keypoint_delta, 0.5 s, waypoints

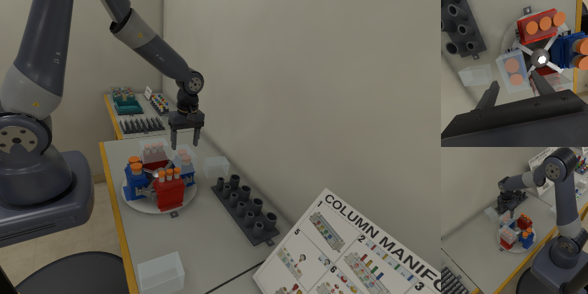R -70 388 661, 0 100 0, -85 0 -52, 71. Base. Camera 1363, 7 50 86, 99 -15 0

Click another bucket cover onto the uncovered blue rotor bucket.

R572505546538501507460500490 B500500500
